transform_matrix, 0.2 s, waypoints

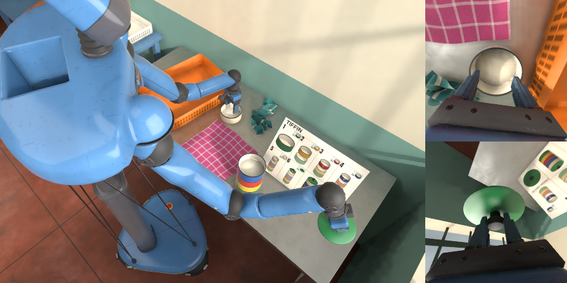R 566 -548 376, 40 -18 -90, 41 91 0, 32. L 589 291 84, 0 1 -100, -14 99 1, 69. Base. Camera 57 -686 1298, 23 53 -81, 92 -40 -1
right matrix: -0.820 0.412 0.398 0.566 0.372 0.911 -0.177 -0.548 -0.436 0.003 -0.900 0.376; gripper: 0.032
left matrix: -0.989 -0.145 -0.004 0.589 -0.145 0.989 0.006 0.291 0.003 0.007 -1.000 0.084; gripper: 0.069
base: 0.000 0.000 0.000

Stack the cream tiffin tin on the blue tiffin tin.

right matrix: -0.820 0.412 0.399 0.565 0.371 0.911 -0.178 -0.546 -0.436 0.002 -0.900 0.378; gripper: 0.000
left matrix: -0.989 -0.145 -0.004 0.590 -0.145 0.989 0.007 0.291 0.003 0.007 -1.000 0.051; gripper: 0.076
